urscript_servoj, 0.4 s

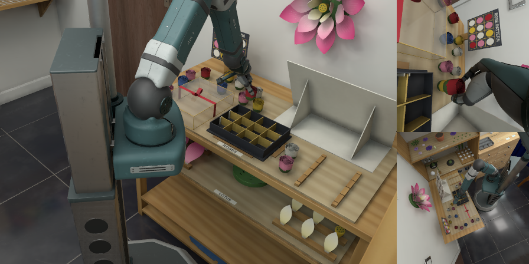R joints -47 36 116 -19 -45, 469 413 135, 52 -7 -85, 16 99 1, 24, tips 16 19 125, 15 73 125, 6 43 69. Torso joints 636. Base. Camera 38 -822 859, 15 79 -59, 99 -15 5
servoj([-0.8118, 0.6253, 2.0180, -0.3357, -0.7844])
rq_move(191)
set_thumb([0.016, 0.019, 0.125])
set_index([0.015, 0.073, 0.125])
set_middle([0.006, 0.043, 0.069])
set_torso([0.636])
set_base([0.000, 0.000, 0.0000])

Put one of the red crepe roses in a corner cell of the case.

servoj([-0.8388, 0.6464, 2.1606, -0.4920, -0.7865])
rq_move(231)
set_thumb([0.016, 0.023, 0.124])
set_index([0.015, 0.070, 0.124])
set_base([0.000, 0.000, 0.0003])
